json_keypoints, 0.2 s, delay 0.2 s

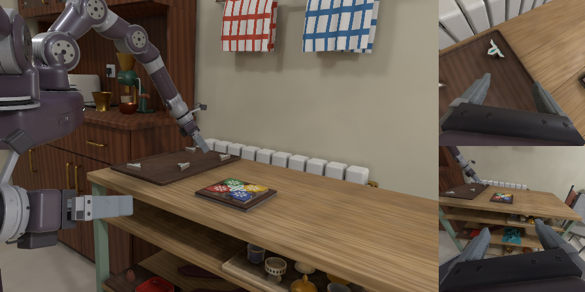R 247 -330 911, 70 66 -26, 71 -64 28, 94. L 528 449 826, 57 0 -82, 0 -100 0, 88. Base. Camera 324 -826 1120, 20 95 -22, 98 -20 4
{"right": {"points": [162.8, -410.0, 942.0, 206.0, -293.6, 894.7, 287.4, -366.8, 926.4]}, "left": {"points": [459.5, 448.8, 924.2, 528.1, 394.6, 825.8, 528.4, 502.8, 825.9]}, "base": [0.0, 0.0, 0.000]}

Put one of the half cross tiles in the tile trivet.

{"right": {"points": [162.9, -409.7, 941.9, 206.1, -293.4, 894.7, 287.5, -366.6, 926.3]}, "left": {"points": [443.9, 534.4, 923.7, 524.7, 499.8, 825.7, 498.0, 604.6, 826.4]}, "base": [0.1, -0.1, 0.000]}
